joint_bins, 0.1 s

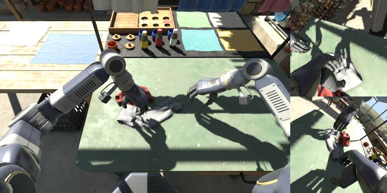R joints 69 58 -78 92 89 -81 -57, 446 -238 873, 0 1 -100, 26 97 1, 50, tips 15 14 125, 21 79 125, 4 79 125, -12 80 122, -28 82 109. L joints 27 56 -70 94 73 -96 -50, 408 54 875, 8 26 -96, 31 91 28, 45, tips 15 -17 124, 21 -77 125, 4 -76 125, -13 -77 122, -28 -79 110. Torso joints 550. Base. Head 0 55. Camera 106 -1 1401, 57 0 -82, 0 -100 0

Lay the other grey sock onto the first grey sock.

128 128 128 128 128 128 128 133 128 128 128 128 128 128 128 128 128 128 128 128 128 128 128 138 124 132 123 137 127 112 119 128 128 128 128 128 128 128 128 128 128 128 128 128 128 128 128 128 128 128 128 128
